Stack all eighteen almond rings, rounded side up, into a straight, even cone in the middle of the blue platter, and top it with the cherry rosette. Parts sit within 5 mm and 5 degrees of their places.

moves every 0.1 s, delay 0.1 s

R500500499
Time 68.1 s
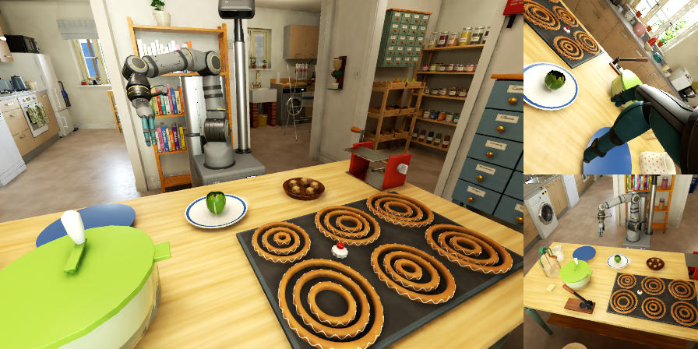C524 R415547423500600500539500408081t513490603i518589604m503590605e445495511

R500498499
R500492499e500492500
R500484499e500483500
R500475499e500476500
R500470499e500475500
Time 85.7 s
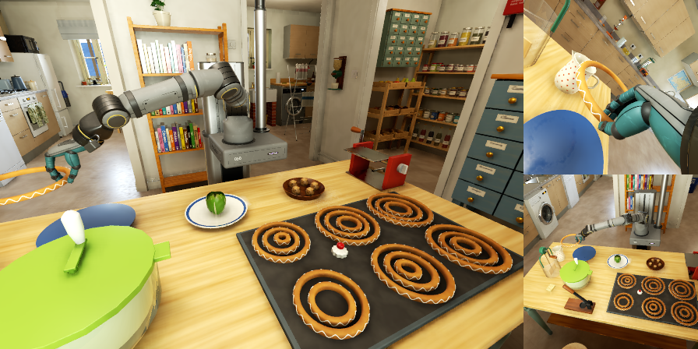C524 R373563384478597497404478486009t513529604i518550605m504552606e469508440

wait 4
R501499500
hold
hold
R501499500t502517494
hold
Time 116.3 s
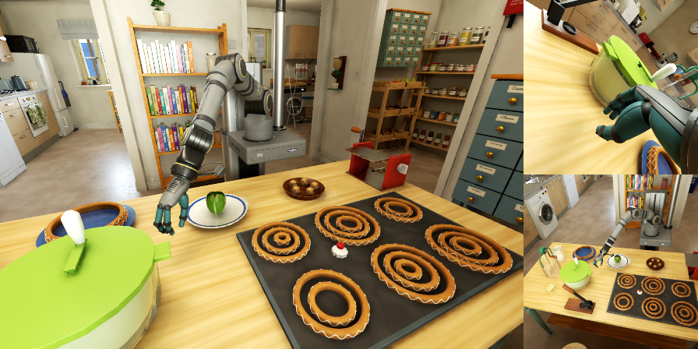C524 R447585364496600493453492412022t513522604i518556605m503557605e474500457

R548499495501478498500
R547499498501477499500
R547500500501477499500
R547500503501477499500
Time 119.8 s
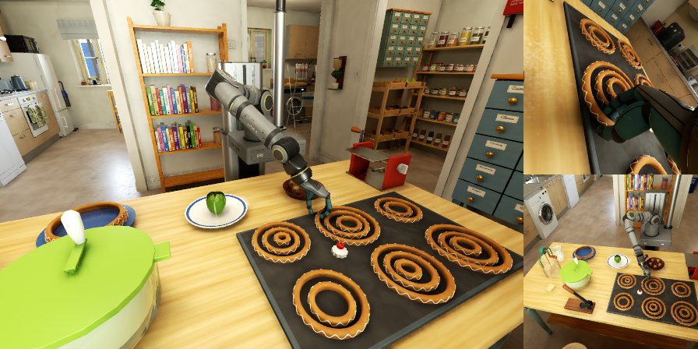C524 R541600401500600501589501454022t513522604i518556605m503557605e466513455

R498504501m501499501
R499504501i499500500
R500504500
hold
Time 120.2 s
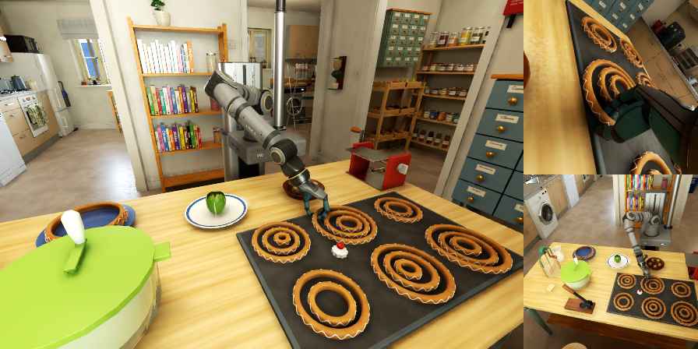C524 R539602401500600501589500454021t513522604i518556605m504556605e465514455

hold
Ri500501500
Rt500505500i500495500m500495500
hold
Ri500495500m500495500
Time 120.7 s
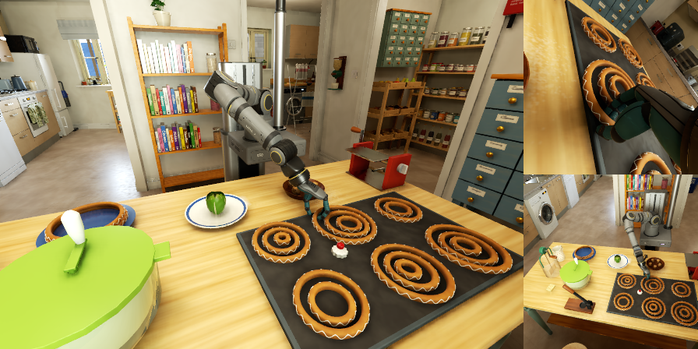C524 R539602401500600500589500454020t513523604i517555605m504556605e465514455

Ri500497499m500499499
Rt500505498i500494498m500498499
Rt501512496i500490497m500496498
Rt502517494i500488496m500494498
Rm500494498
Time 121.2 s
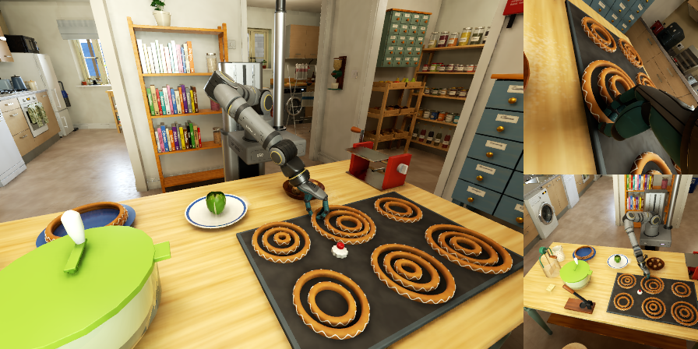C524 R539602401500600500589500454011t513528604i518551605m504552605e465514455

Rm500494498
Ri499490496
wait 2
R499499500
R499494500
R500489500
R502486499
R507488496
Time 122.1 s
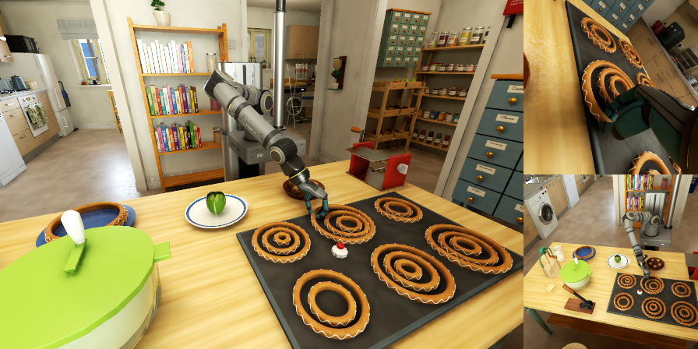C524 R539601401500600501589501454008t513529604i518550604m504551605e465513456

R514492492
R520496489t501509497i500494498m500495498
R522499489
R517502491t501511496i499492497
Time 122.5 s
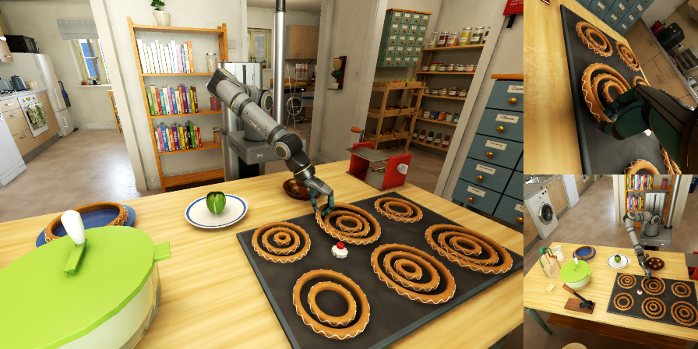C524 R542597400500600501589501454008t513529604i518550605m504551605e468512454

R510504495t501513495i499490496m500494497
R504504498t500507498i500495499m500497499
Rt500499500i501500500m501500500
Ri501501500m500501500
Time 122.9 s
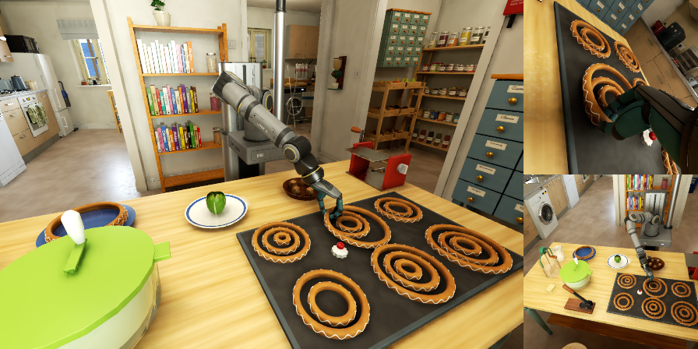C524 R548599397499600501589501454009t513529603i517550605m503551605e472514452

Rt500498500i500502500m500502500
Ri500502500m500502500
Rt500499500
Rm500501500
hold
R500501500
R500502500t500498500i500501500m500501500
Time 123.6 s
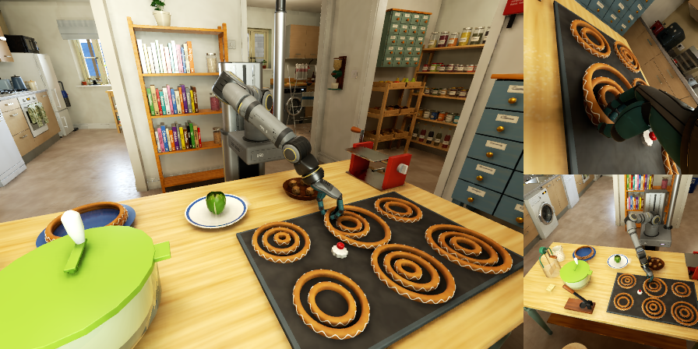C524 R548599397500600501589501454014t513527604i518553605m504554605e472514452

Rt499502501i500496500m500495500
hold
hold
Rt500501500m500499500
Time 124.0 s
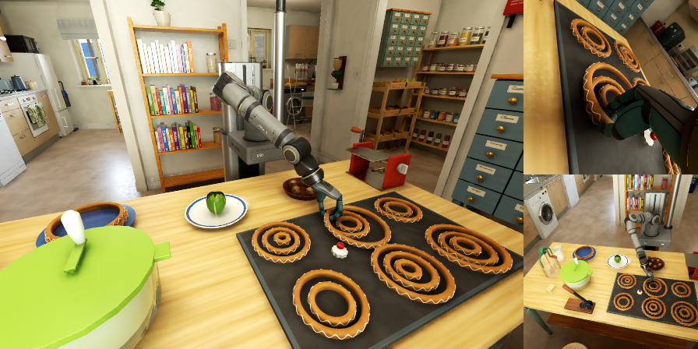C524 R548599397500600501589501454011t512527605i518551605m504551606e472514452

Rt501507498i499496499m500498499
Rt502515495i499492497m500495498
Rt502519492i499488495m500493496
Rt502518493m500493497
Rt502518493m500492497
Rm500493497
hold
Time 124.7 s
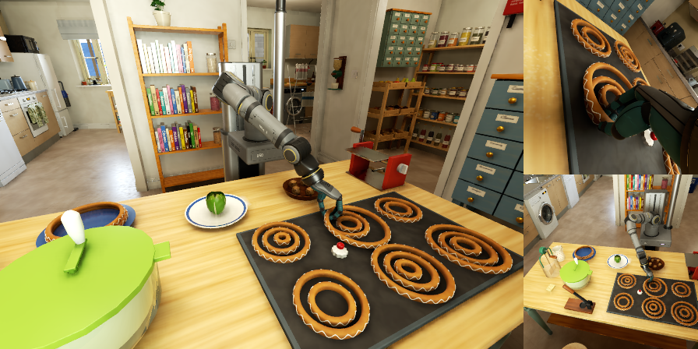C524 R548599397500600501589501454008t513529604i518549605m504550605e472514452

hold
R499496500499500499500
R499492500
R499486500498501497500
R499481500498501496500e489496506
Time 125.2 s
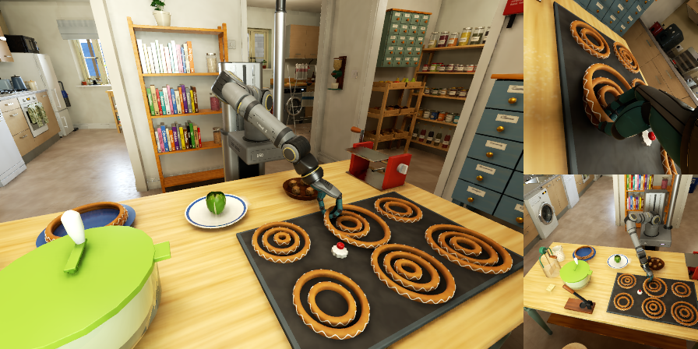C524 R548598397500600500589499454008t513529604i518549605m503550605e472514452

R497475500498501495500
R494469499498502495500
R488467497498505496500
R480467495498508497500
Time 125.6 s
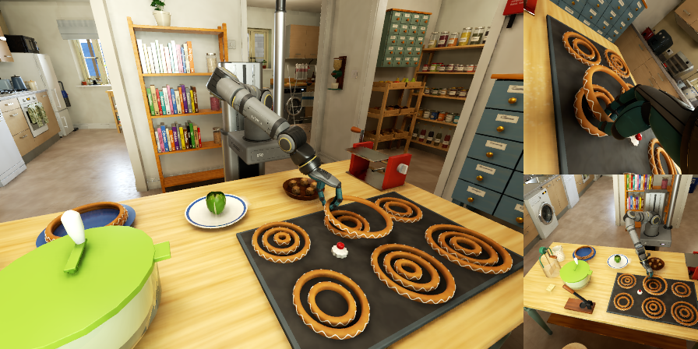C524 R547588397506600497588493453008t513529604i518549605m503550605e467511455

R470471493499512498500
R463475492499516499500
R456478491499519499500
R452479490499521499500
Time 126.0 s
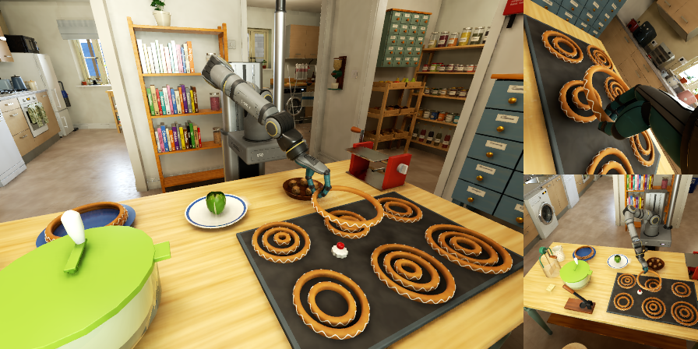C524 R536578394508600494579490439008t513529604i518549605m503550605e463503462

R449479490500522499500
R449480491500522500500
R449480492499522500500t501517494
R449481493499523500500
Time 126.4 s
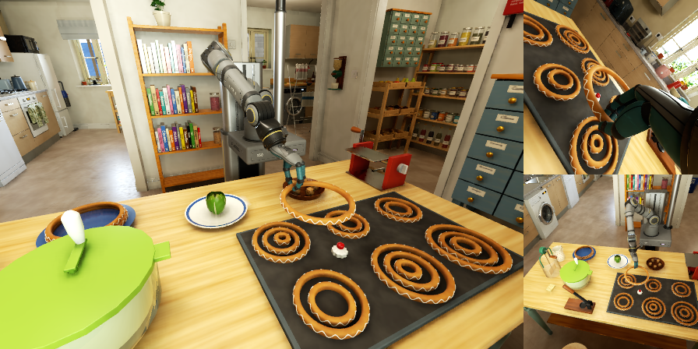C524 R520572391507599492562489422008t513529604i518549605m503550605e461492472

R448480494499523500500
R448481495499523500500
R448481495499522500500
R448482496499522500500e510485517
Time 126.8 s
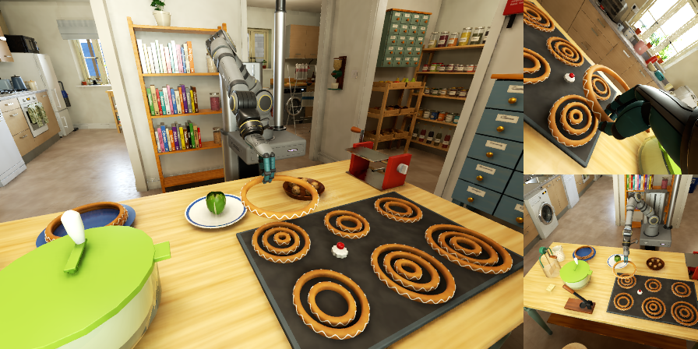C524 R499564388504599489534488407008t512529604i518549605m503550605e464483481

R449482497499522500500e511487515
R449483498499523500500e513487513
R449483498499523500500
R449484499499523500500
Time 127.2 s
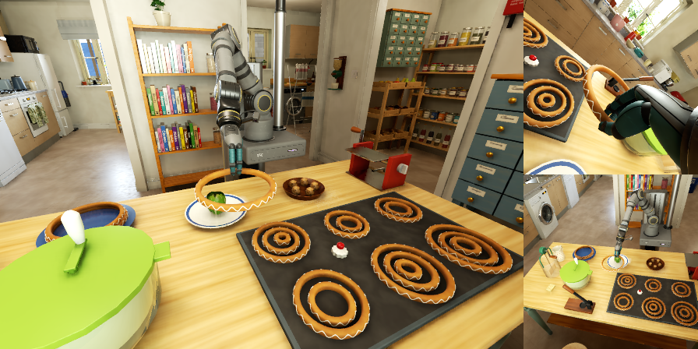C524 R480558387501599487507487401008t512529604i518549605m503550605e468478487

R449485500499523501500
R449488501499522501500
R448492502499522501500
R448497503499522501500
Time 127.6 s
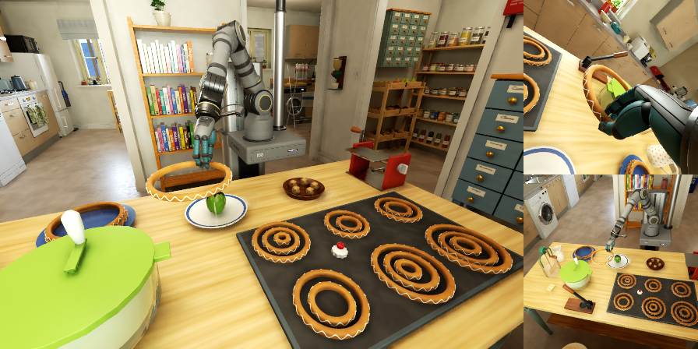C524 R464553387498599486482486403008t512529604i518549605m503550605e473475488

R449500504499523501500
R449502505499523501500
R449503506499523501500
R449504506499523501500
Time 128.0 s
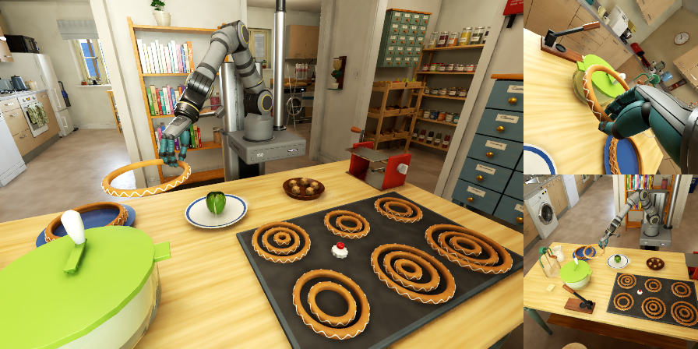C524 R445553388494599487456485411008t512529604i518549605m503550605e476475486

R451506507499522501500
R453508507500521502500e494510486
R457515507500519502500
R459522507500518501500
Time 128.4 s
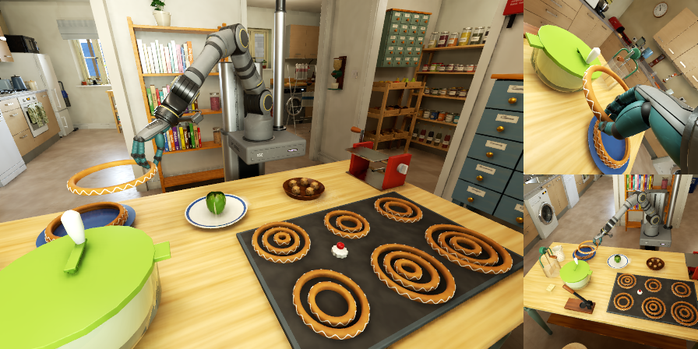C524 R427555390490599488434484427008t512529604i518549605m503550605e475477481

R460531508499518501500
R458538509499518501500
R459541509499518502500
R460540509500518502500
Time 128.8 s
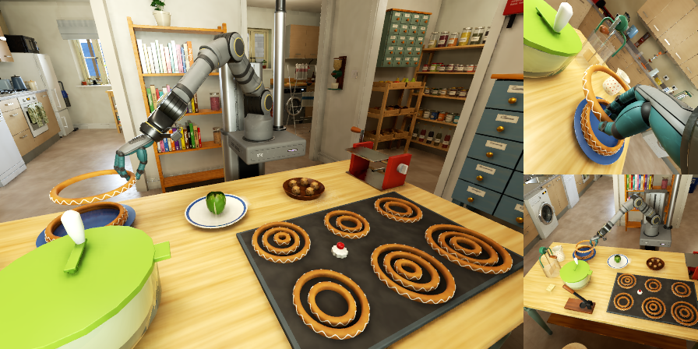C524 R409567394486599491417483446008t512529604i518549605m503550605e472484473

R464537509500516501500
R469533508500514501500
R476528507500511501500
R482523505500508501500
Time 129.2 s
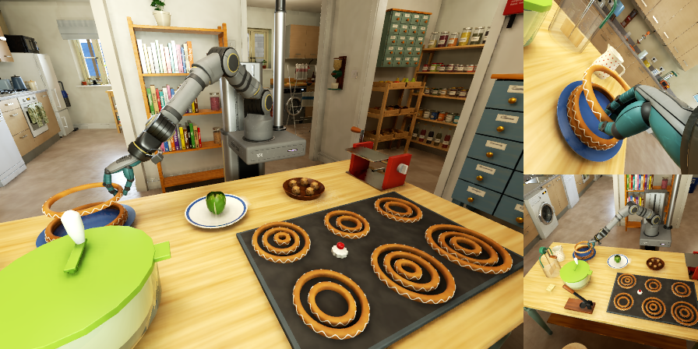C524 R397580397484598494408483464008t512529604i518549605m503550605e468495465

R488517503500506501500
R492513502
R496507501
hold
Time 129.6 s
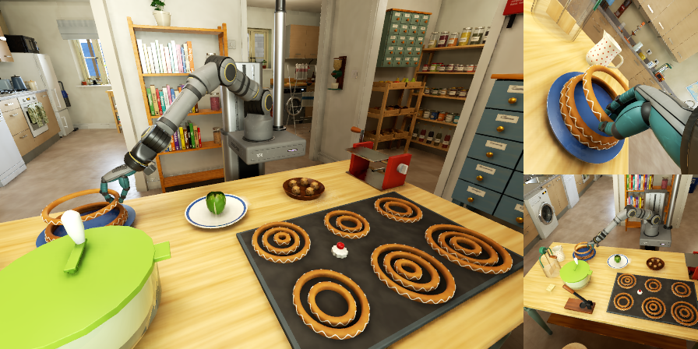C524 R392587398483598495406482470008t512529604i518549605m503550605e465501461

hold
hold
R501501499
R501503498500500499500t500517493m501492496
R501505497501500497500
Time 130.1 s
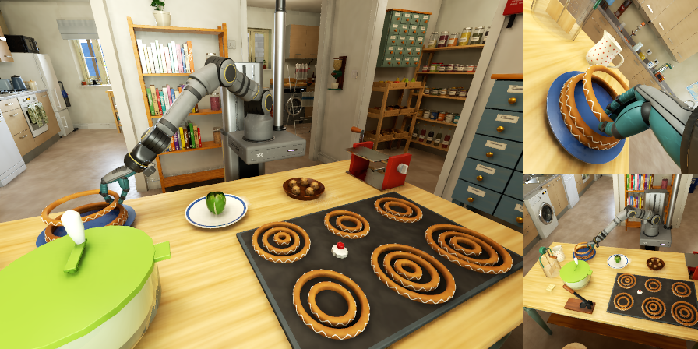C524 R392587398483598495406482470008t512529604i518549605m503550605e465502461

R501505497501500496500
R500505497501500496500
R500506498501500497500
R501507498
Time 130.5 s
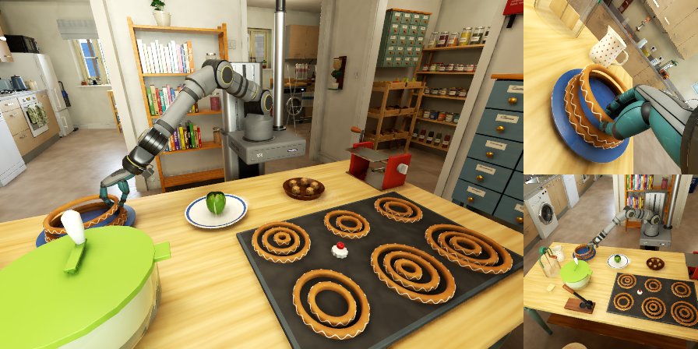C524 R392589397487599496406486470008t511530604i518549605m504551606e463504461

R501508499
R501510499
R501510500t502516494
R500507500
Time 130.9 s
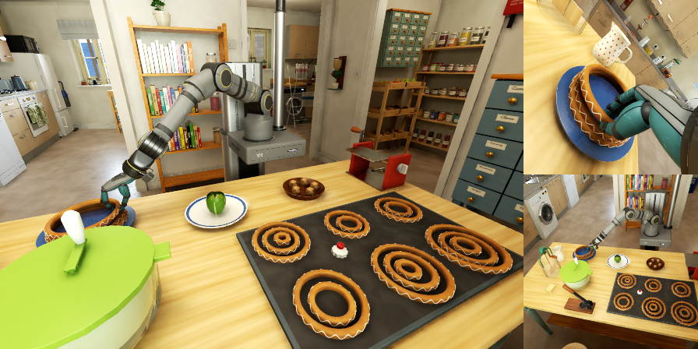C524 R392593397489599497405488470008t511530604i518549605m504551606e462506461

R500503500
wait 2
R501500500
Rt503517494i499489496m499491496
hold
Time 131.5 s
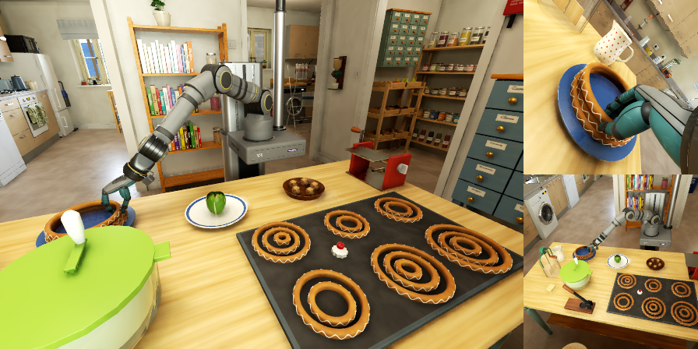C524 R392594397488599497405488470008t511529604i518549605m504551605e462507460

hold
R500498500
hold
R500498503500498500500
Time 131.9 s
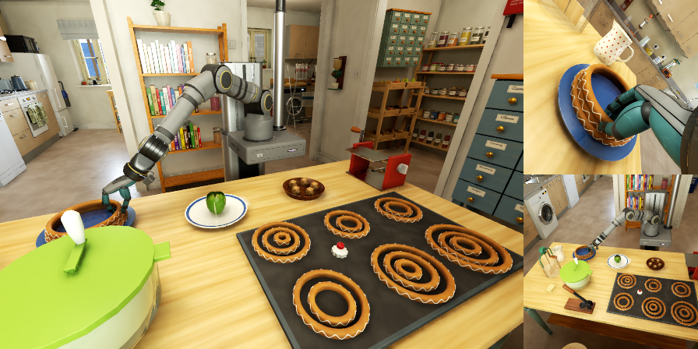C524 R392595397488599497405488470008t512529604i517549605m503550605e462507460

R499499506500496500500
R499499508500495500500
R499499508500494500500
R499500506e496495505
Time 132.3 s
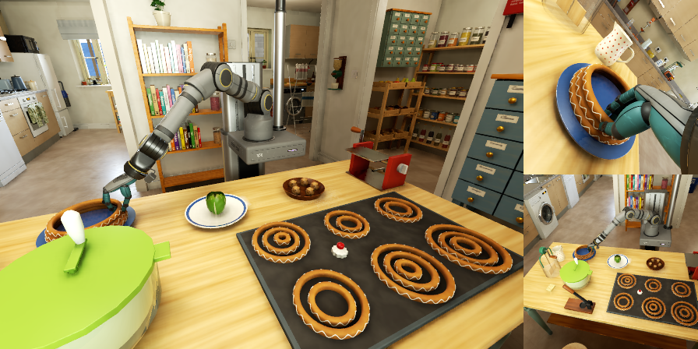C524 R392594399489599496407488465008t512529604i517549605m503550605e462506461

hold
R500500500
R501500499
hold
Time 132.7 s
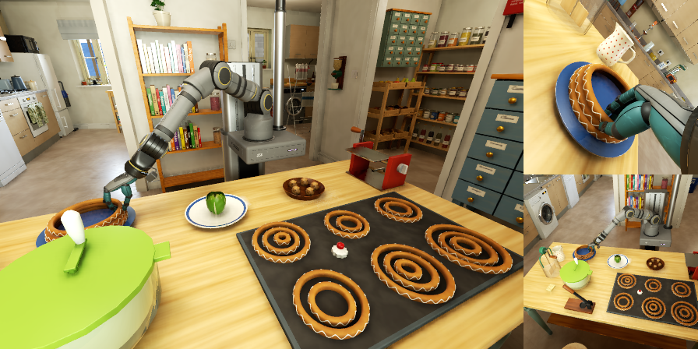C524 R392594400489599496408488463008t512529604i517549605m503550605e461504462

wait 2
R500498500
R501498497500502500500
R502498495500504500500
R503499493500505500500
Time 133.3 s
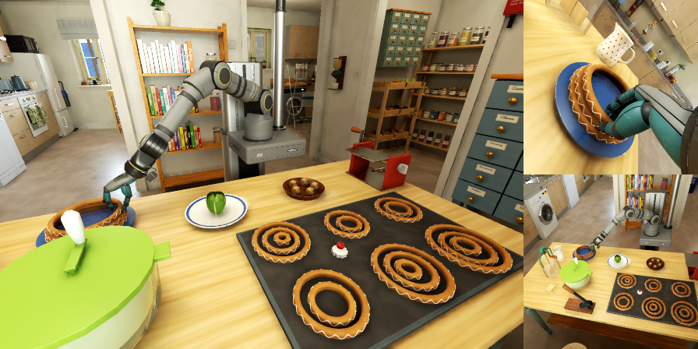C524 R392594399489599496407488464008t512529604i517549605m503550605e461504462

R503500493500505500500
hold
R501501497
hold
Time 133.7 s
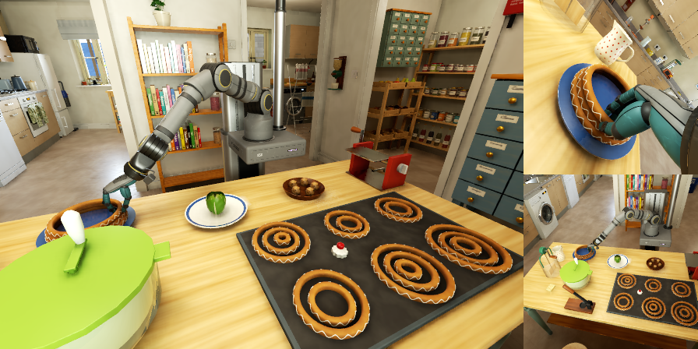C524 R392594397489599497406488469008t512529604i517549605m503550605e461506461

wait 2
Rt501513496i500491497m501494497
Rt500504499i500497499m500498499
Rt500499500i500501500m500501500
Rt500499500
Rt500499500i500502500m500502500
Rt500498500i500502500m500502500
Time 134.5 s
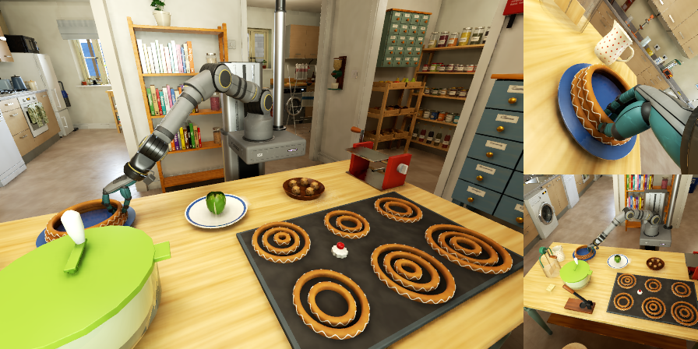C524 R392595397489599497406488469012t512527604i517551605m503552606e461507461

Rt500496500i500504500m500504500
hold
Rm500503500
Rt501499500
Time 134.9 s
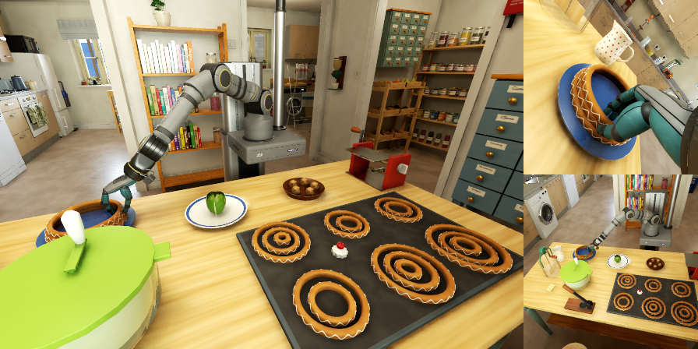C524 R392594397489599496406488469019t512523604i518555605m503556606e461507461

Ri500501500
hold
Rm501500500
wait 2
R501495499
R503490499
R508482497501498500500
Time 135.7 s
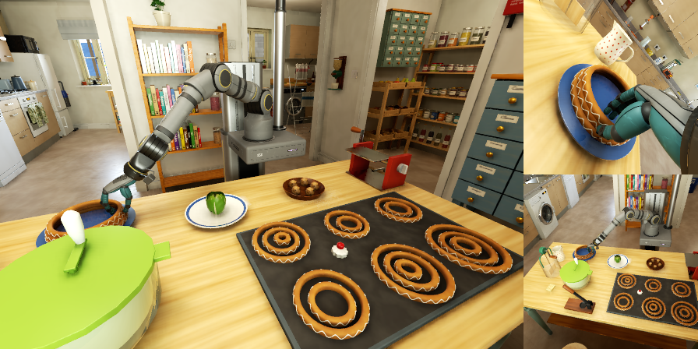C524 R392594397489599496406488469021t513523604i518556605m504556606e461506461

R515478494501495499500
R528480490501491499500
R541485485501487498500
R553491482501484497500
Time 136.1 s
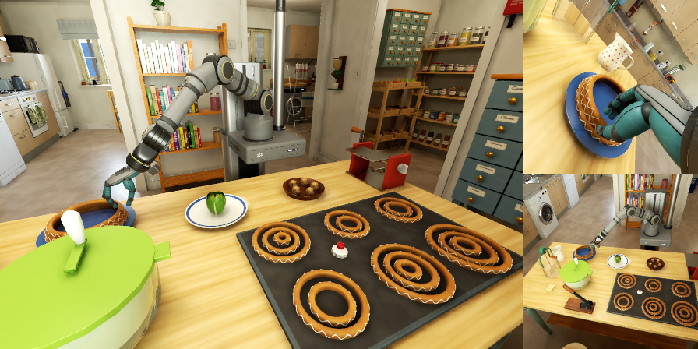C524 R399587395490599496408489462021t513523604i518556605m504556606e463501463

R558493480502481497500
R561494480502480497500
R562494480502480497500e514486505
R563495482501481498500e513488504
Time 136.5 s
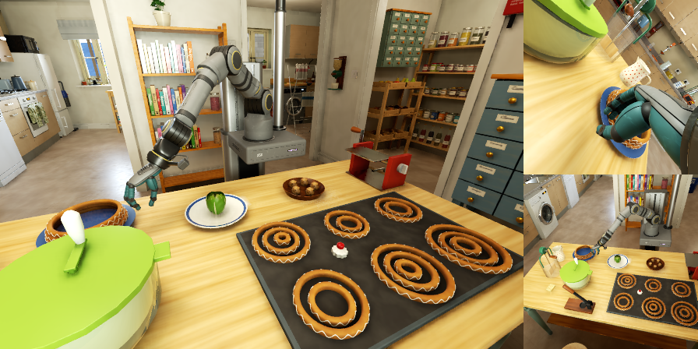C524 R420584388494600497419493441021t513523604i518556605m504556606e470494464

R562496483501481498500e513489504
R563496483501480498500
R563496484502480498500
R563497485501480499500
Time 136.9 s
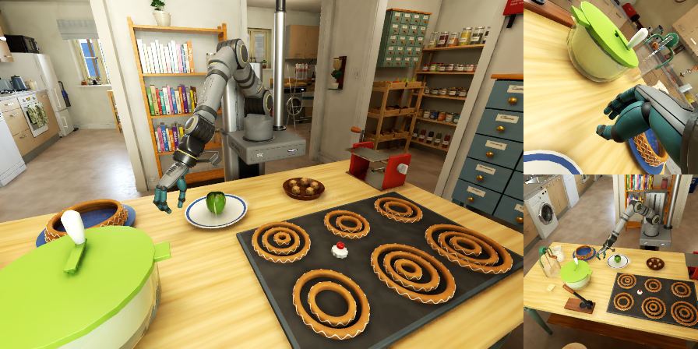C524 R443583382497600497436495424021t513523604i518556605m504556606e475490465

R563497486501480499500
R564498488501480499500
R564497489501480499500
R564498490500480500500
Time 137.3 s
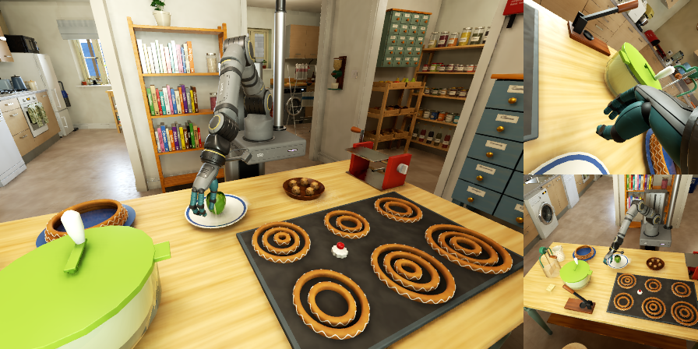C524 R466582377498600498457497410021t513523604i518556605m504556606e480488465

R564498491500480500500e509500497
R565499491499480500500e509502496
R564499492499480500500
R564499493499480500500
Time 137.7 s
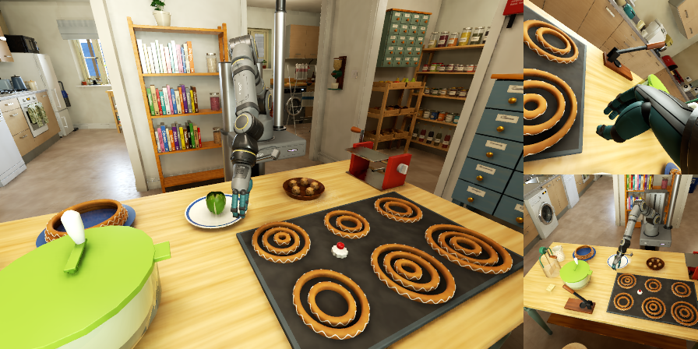C524 R486581375498600497477497403021t513523604i518556605m504556606e484487464

R564500495499480500500
R564501496498480499500
R565501497498480499500
R565500498498480499500
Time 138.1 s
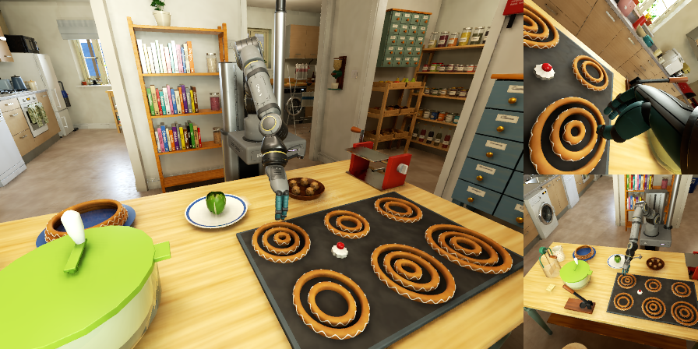C524 R513581373499600495506495400021t513523604i518556605m504556606e489489462

R564501499498480499500
R564501499497480499500
R564502500496480498500e509516487
R564503502496480498500
